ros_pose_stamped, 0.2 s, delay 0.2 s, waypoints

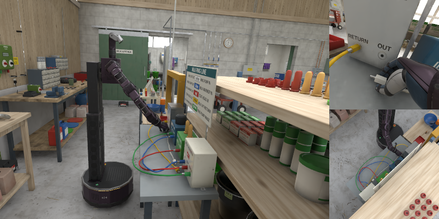R 503 -358 864, 8 48 -87, 100 -1 9, 22, tips 13 22 104, 20 56 105, 6 57 105, -8 34 55, -18 33 50. Base. Camera 289 -1876 1431, 13 96 -24, 99 -12 6
pose: {position: {x: 0.5030, y: -0.3585, z: 0.8639}, orientation: {x: -0.678, y: -0.690, z: -0.207, w: 0.142}}
gripper: {position: 0.0224}
thumb: {thumb_x: 0.0135, thumb_y: 0.0217, thumb_z: 0.1045}
index: {index_x: 0.0202, index_y: 0.0560, index_z: 0.1052}
middle: {middle_x: 0.0056, middle_y: 0.0575, middle_z: 0.1053}
ring: {ring_x: -0.0083, ring_y: 0.0341, ring_z: 0.0553}
little: {little_x: -0.0183, little_y: 0.0331, little_z: 0.0498}
base: {forward: 0.0000, left: 0.0000, turn_left: 0.000}

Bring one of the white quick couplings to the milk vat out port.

pose: {position: {x: 0.5023, y: -0.3578, z: 0.8612}, orientation: {x: -0.678, y: -0.691, z: -0.206, w: 0.144}}
gripper: {position: 0.0028}
thumb: {thumb_x: 0.0127, thumb_y: 0.0253, thumb_z: 0.1045}
index: {index_x: 0.0198, index_y: 0.0516, index_z: 0.1054}
middle: {middle_x: 0.0049, middle_y: 0.0508, middle_z: 0.1054}
ring: {ring_x: -0.0083, ring_y: 0.0341, ring_z: 0.0548}
little: {little_x: -0.0181, little_y: 0.0331, little_z: 0.0498}
base: {forward: 0.0000, left: 0.0002, turn_left: 0.000}
